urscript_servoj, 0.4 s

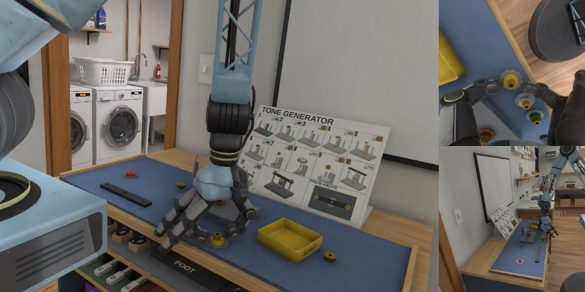R joints 43 32 30 138 -50 21 -112, 473 -123 27, 0 0 -100, -80 60 -1, 35, tips 0 -30 158, 30 123 159, 0 28 160, -30 122 159. Torso joints 522. Camera -99 -438 411, 84 48 -26, 52 -85 9
servoj([0.7546, 0.5593, 0.5242, 2.4022, -0.8713, 0.3578, -1.9586])
rq_move(197)
set_thumb([0.000, -0.030, 0.158])
set_index([0.030, 0.123, 0.159])
set_middle([0.000, 0.028, 0.160])
set_ring([-0.030, 0.122, 0.159])
set_torso([0.522])

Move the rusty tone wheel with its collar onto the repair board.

servoj([0.8933, 0.4699, 0.7214, 2.3722, -0.6836, 0.4977, -2.1051])
set_thumb([0.000, -0.031, 0.158])
set_index([0.030, 0.124, 0.157])
set_ring([-0.030, 0.124, 0.157])
